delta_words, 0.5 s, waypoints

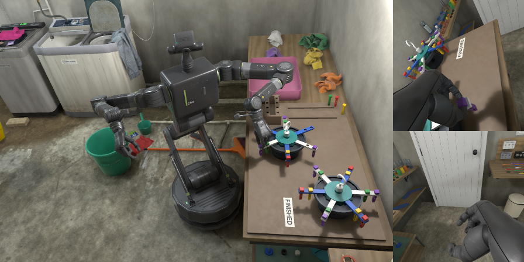R -417 1082 1101, 63 76 -18, -27 -1 -96, 23, tips 14 20 124, 15 74 125, 7 43 74, -10 41 66, -21 40 60. L 196 1220 1227, 1 100 -2, -39 2 92, 9, tips 15 -30 125, 15 -63 126, 7 -45 63, -10 -42 56, -22 -42 51. Base. Camera 1352, -8 66 75, 99 12 0

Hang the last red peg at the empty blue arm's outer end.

R right 0 open 1t500500500i500500500m500500500r500500500l500500500 L right 0 open 9t500506500i500494500m500502509r500502508l501502507 B500500500
